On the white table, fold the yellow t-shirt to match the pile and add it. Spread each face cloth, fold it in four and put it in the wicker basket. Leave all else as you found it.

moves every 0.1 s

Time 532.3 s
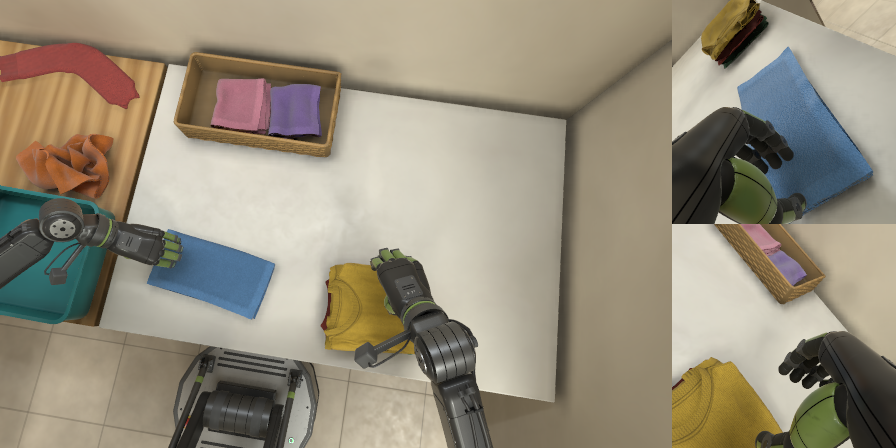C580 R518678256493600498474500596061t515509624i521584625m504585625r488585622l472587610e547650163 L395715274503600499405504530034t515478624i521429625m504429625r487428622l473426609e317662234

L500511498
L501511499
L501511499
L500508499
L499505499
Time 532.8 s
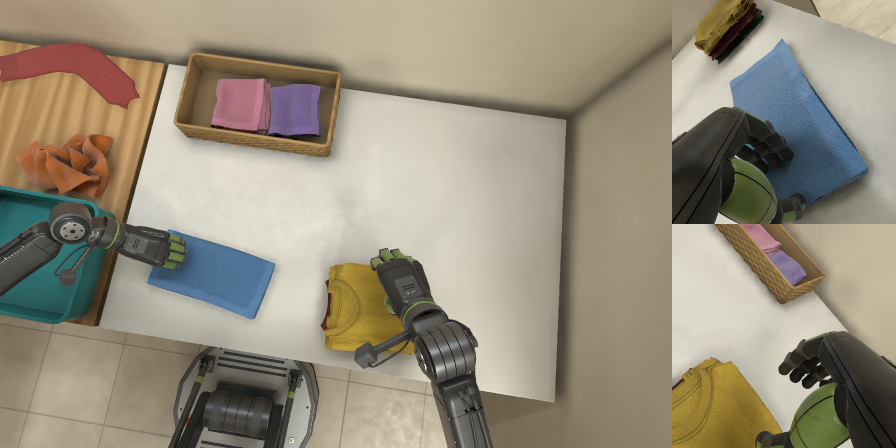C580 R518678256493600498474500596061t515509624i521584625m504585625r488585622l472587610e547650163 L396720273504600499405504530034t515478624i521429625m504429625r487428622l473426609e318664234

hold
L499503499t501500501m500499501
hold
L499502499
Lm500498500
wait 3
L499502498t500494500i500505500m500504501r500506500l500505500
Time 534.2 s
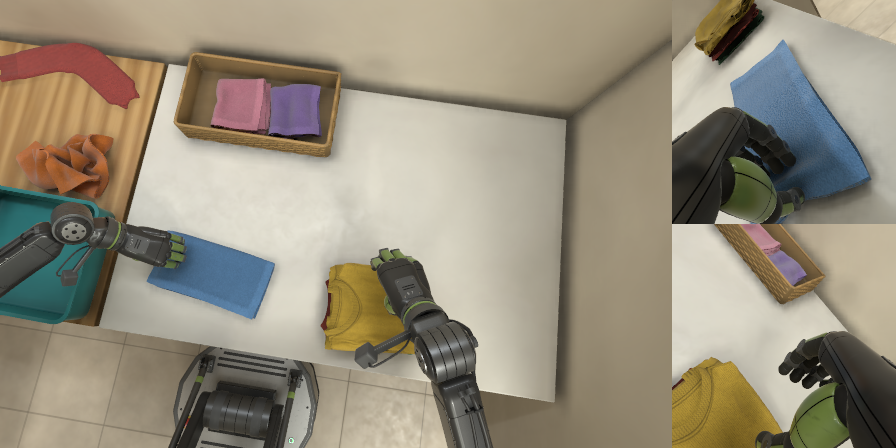C580 R518678256493600498474500596061t515509624i521584625m504585625r488585622l472587610e547650163 L397719273504600499405504530020t515471625i521436626m504436626r487438622l473434609e319665234

R499499499 L501503497t500493499i500507499m500506499r500506499l500505500
Lt500493499i500507499m500506499r500506500l500505500
L501502498t500493500i500507500m500505500l500505500
L501502498t501493499m500505500r501505500l500505500
L501503498t501498499i500507499m500505500r501506500l500505500
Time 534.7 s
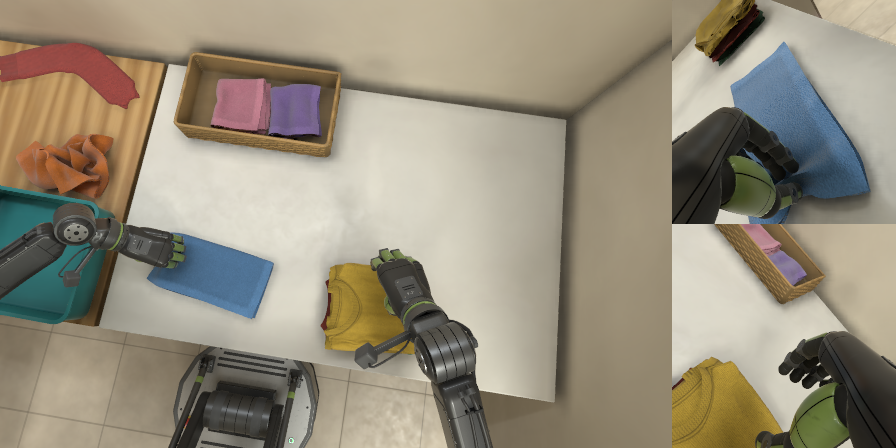C580 R518679256493600498474500596061t515509624i521584625m504585625r488585622l472587610e547650163 L398719273504600499405504530008t514467626i521444626m504443626r487446622l473442609e319665234

L501503498i500508499m500506500r500506500l500505500
L501502498i500508499m500506500r500505500l500505500
L500502498i499507498m500506499l500505500
L500503498t500494499i499504499l500505500
L499503498t502474492i498511496m500506497
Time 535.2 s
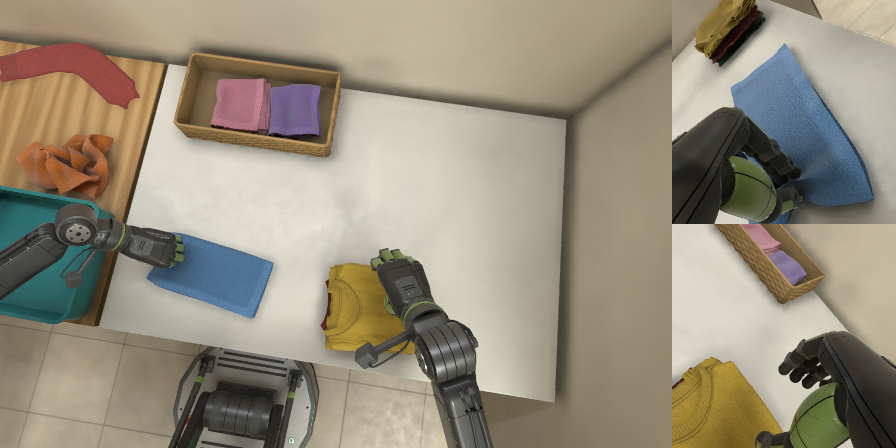C580 R518679256493600498474500596061t515509624i521584625m504585625r488585622l472587610e547650163 L399719273504600499405504530006t514471626i521451625m504449626r488452622l473450609e320665234

Lt505457480i498520490m501511494
Lt509446468i497528484m501515491
L499502499
hold
Lt508449468i496529483m500515491
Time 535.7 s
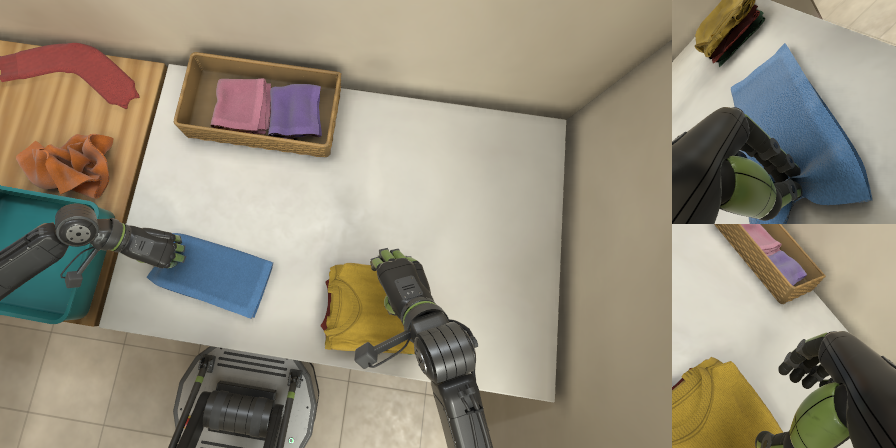C580 R518679256493600498474500596061t515509624i521584625m504585625r488585622l472587610e547650163 L399719273504600499405504530001t515466625i522449626m505450626r488453622l473451609e320665234

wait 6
L500500498
L501497498500500501500
L502494498
L503490497501500502500
L505487497501500502500
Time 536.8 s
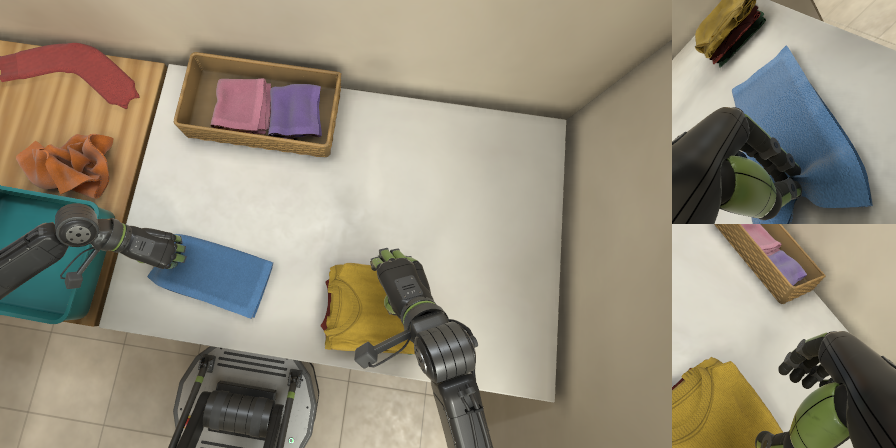C580 R518679256493600498474500596061t515509624i521584625m504585625r488585622l472587610e547650163 L400717272502600499404502530001t515465625i522449626m505450625r488453622l473451609e320664235

L506484497501500503500
L508482496501500503500
L510481496501500504500
L512481496501500505500
L513480495502501505500
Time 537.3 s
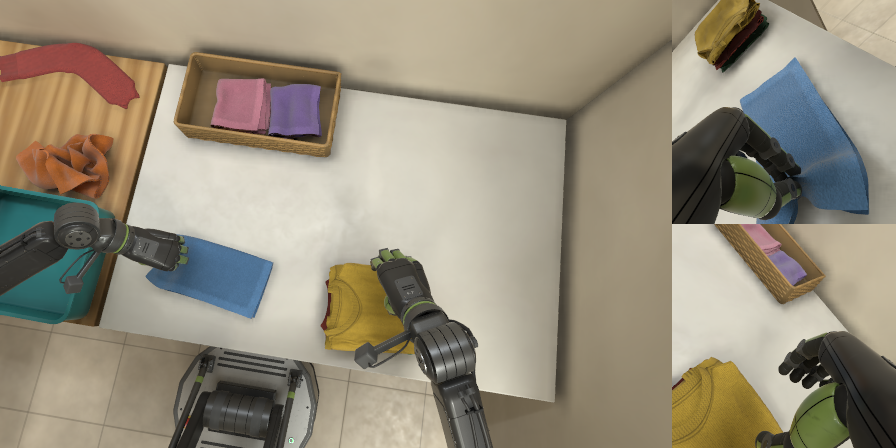C580 R518679256493600498474500596061t515509624i521584625m504585625r488585622l472587610e547650163 L405708270495600501405495529001t515465625i522449626m505450625r488453622l473451609e323659238

L514481494502501505500
L515483494502500505500
L516485494502500506500
L517486494503500507500e519484510
L519488493503500507500
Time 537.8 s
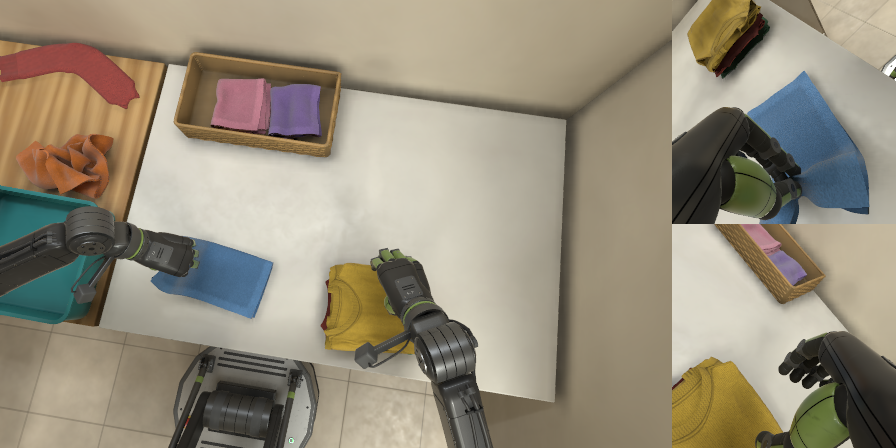C580 R518679256493600498474500596061t515509624i521584625m504585625r488585622l472587610e547650163 L413700268484599505406483529001t515465625i522449626m505450625r488453622l473451609e332652243

L520489492502500507500
L520492492502500508500
L521495492503500508500
L521499493503500508500
L521502492503500508500
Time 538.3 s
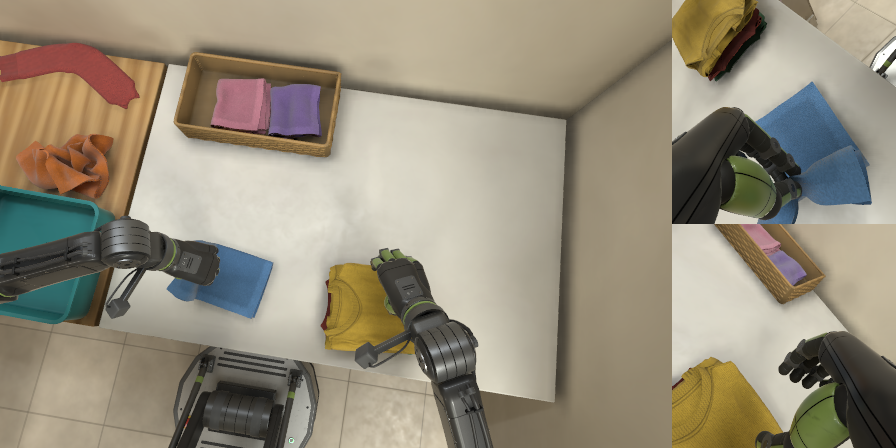C580 R518679256493600498474500596061t515509624i521584625m504585625r488585622l472587610e547650163 L424697264470595509410468528000t515465625i522450626m505451625r488453622l473451609e346646248

L521505492503500508500
L521507492503500508500
L519508493503500507500
L518509493503500506500e528496500
L516512494502500506500
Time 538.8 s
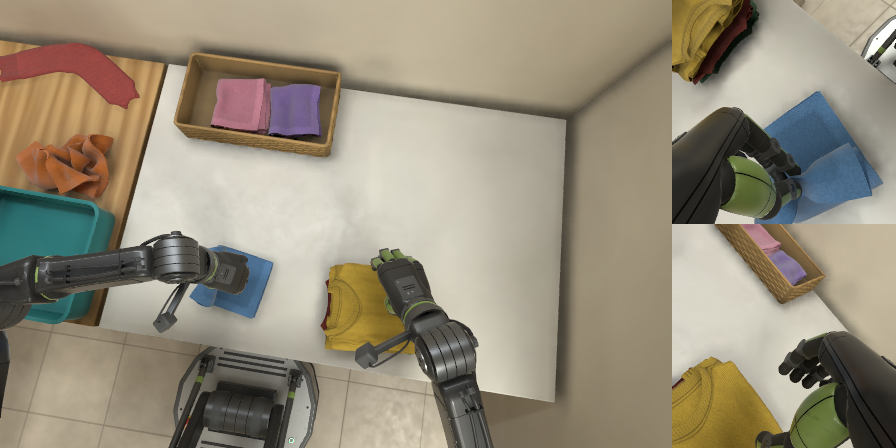C580 R518679256493600498474500596061t515509624i521584625m504585625r488585622l472587610e547650163 L435701261456589514415454526000t515465625i522450626m505451625r488453622l473451609e363645249

L515515494502500506500
L513518494502501505500
L512517494502501504500
L509516495501500504500
L508514496501500503500
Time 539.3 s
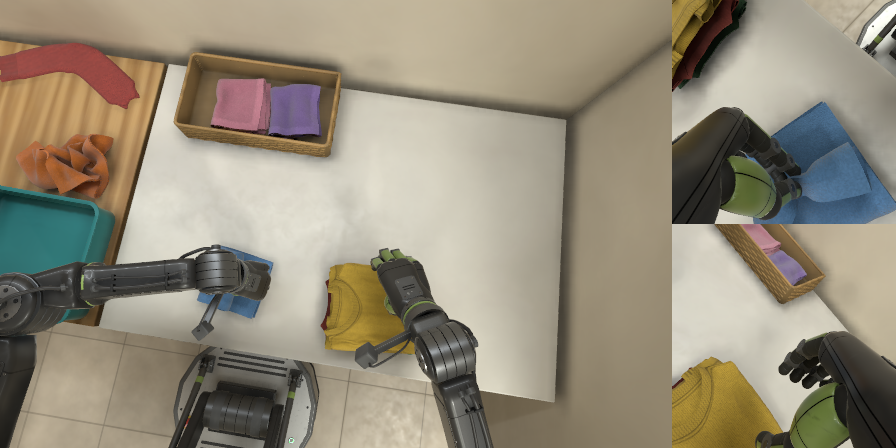C580 R518679256493600498474500596061t515509624i521584625m504585625r488585622l472587610e547650163 L442710259448584516420446525000t515465625i522450626m505451625r488453622l473451609e375648247

L506512497501500502500
L504510497501500502500
L502507498
L501505499
hold
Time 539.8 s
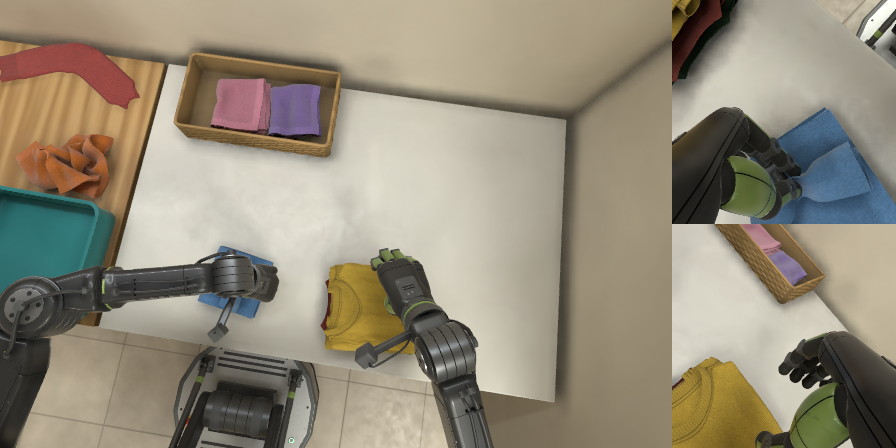C580 R518679256493600498474500596061t515509624i521584625m504585625r488585622l472587610e547650163 L444715258445582517422443525000t515465625i522450626m505451625r488453622l473451609e380651246

hold
hold
L499499499t508450469
L499499499500500498500t507455474i496524487m500510494r499497500l499497500
L498498499499500495500t503477490i498505496m499496498r500491500l497489501
L497498499498500494500t501505499i499484501m500482501r499482500l498479501
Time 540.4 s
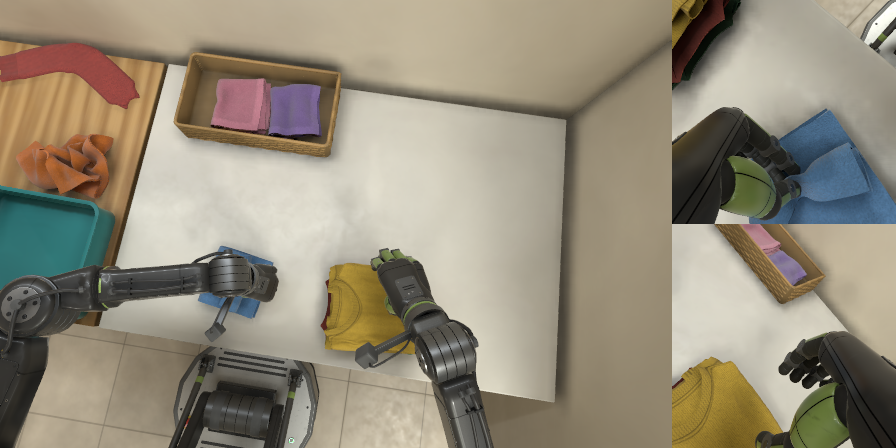C580 R518679256493600498474500596061t515509624i521584625m504585625r488585622l472587610e547650163 L444715258449585516419447525002t514463624i521446626m503446625r487447622l471444610e378651247

L497499499498500494500t501515500i499480500m501479501r500481500l500479500
L498499499498500494500t501519500i500481498m501482500r501488500
L498499500498500494500t500513501i500489499m500491500r501491500l502493499
L498499500498500494500t500503500i500497500m500498500
L498498499498500493500
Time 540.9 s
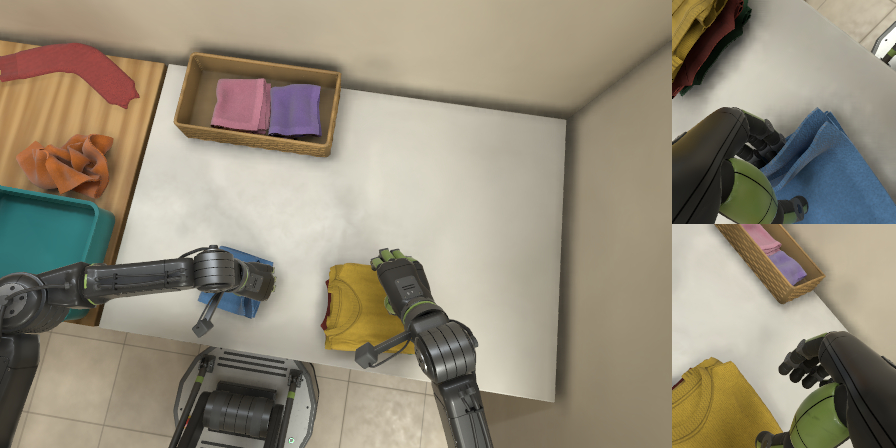C580 R518679256493600498474500596061t515509624i521584625m504585625r488585622l472587610e547650163 L444716258459590513414457527039t515480624i521426625m504427625r488428622l473425609e371653248

L499499499497500492500i500502500
L501499499497500492500m500501500
L502499498497500491500
L502499498497500491500
L502499498497500491500
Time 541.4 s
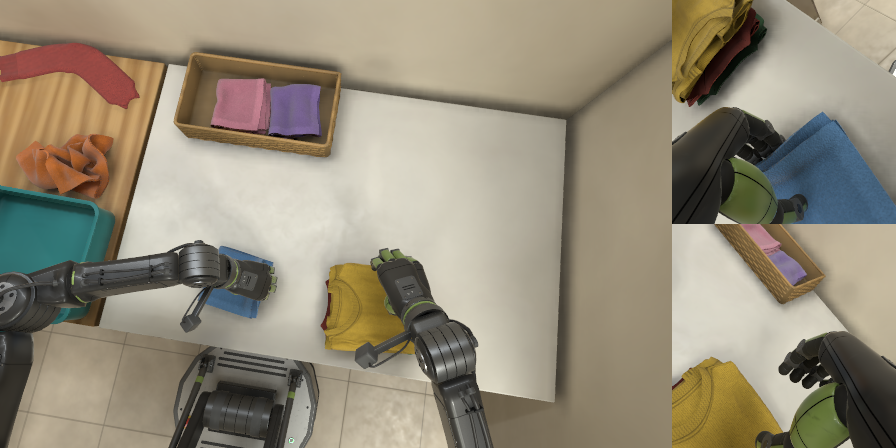C580 R518679256493600498474500596061t515509624i521584625m504585625r488585622l472587610e547650163 L446716257474596508408473529036t515479624i521428625m504428625r488427622l473425609e365657248

L503499498498500491500
L505499498498500494500
L507498497499500496500
L508498496499500497500
L509499496499500497500
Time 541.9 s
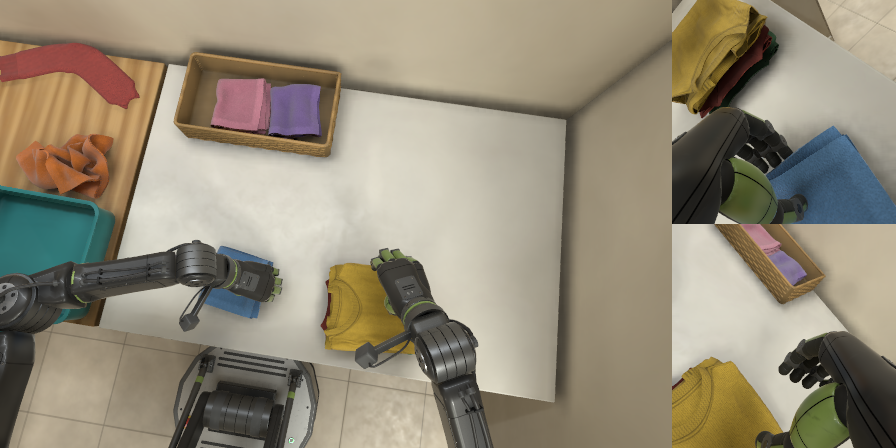C580 R518679256493600498474500596061t515509624i521584625m504585625r488585622l472587610e547650163 L450716256483598505406482530036t515479624i521428625m504428625r488427622l473425609e363661247

L509499496499500497500
L508498496500500497500
L508498496500500497500
L508498496499500497500
L508498496
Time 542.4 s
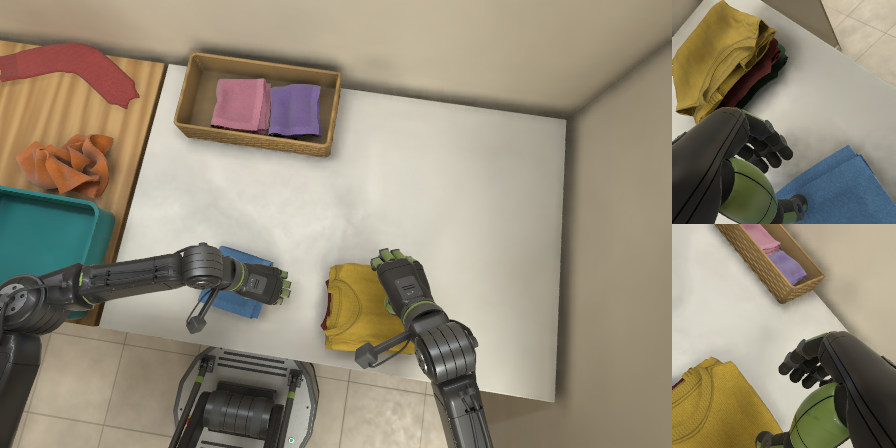C580 R518679256493600498474500596061t515509624i521584625m504585625r488585622l472587610e547650163 L455715254488599504405488530036t515479624i521428625m504428625r488427622l473425609e365662247

L508499496499500498500
L505499498
hold
hold
hold
L498495499500500499500t500510500i500490500m500490500r500490500l500490500
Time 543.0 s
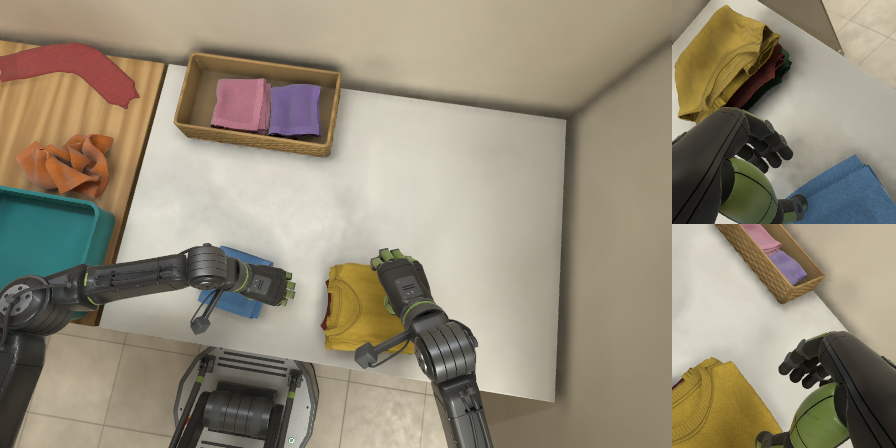C580 R518679256493600498474500596061t515509624i521584625m504585625r488585622l472587610e547650163 L457715254490599503405489530036t515479624i521428625m504428625r488427622l473425609e367663246

L499490499500500498500
L499486500500500497500
L497484501499500497500
L491483502499500496500
L485484504499500496500
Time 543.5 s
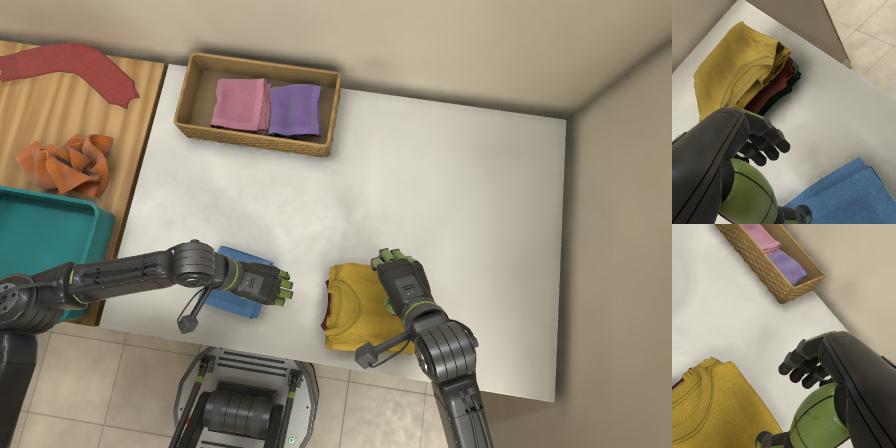C580 R518679256493600498474500596061t515509624i521584625m504585625r488585622l472587610e547650163 L456708254496600502405495530056t515489624i521418625m504418625r488417622l473415609e363662247

L479488506499499497500
L477492506499500498500
L477497506499500498500
L477500506e479500498
L478502505499500499500
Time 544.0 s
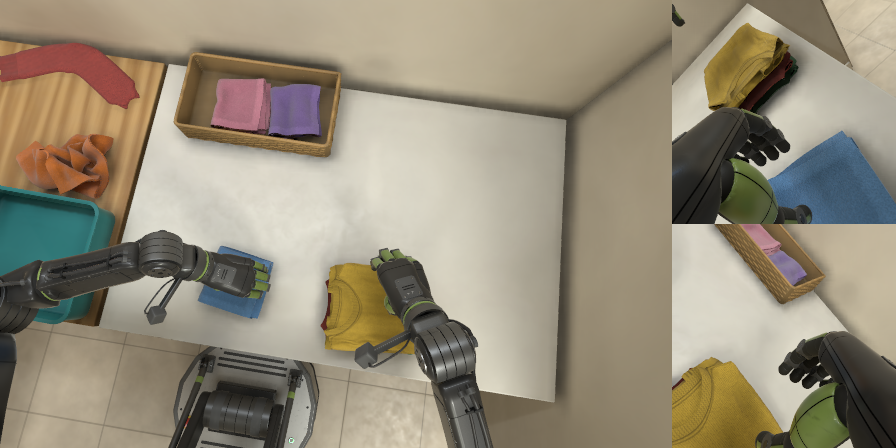C580 R518679256493600498474500596061t515509624i521584625m504585625r488585622l472587610e547650163 L444706258499600500405499530056t515489624i521418625m504418625r488417622l473415609e351662246

L480503505
L484508503500500499500
L488511503500500499500
L493511501499500499500
L496509500499500499500
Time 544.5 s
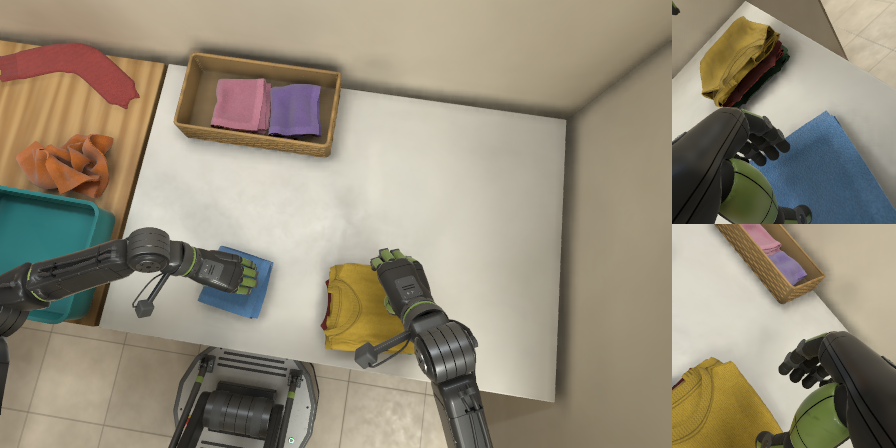C580 R518679256493600498474500596061t515509624i521584625m504585625r488585622l472587610e547650163 L438711260501600499405501530056t515489624i521418625m504418625r488417622l473415609e345665245

L498505500500500499500
hold
hold
hold
L499501499
L499506499
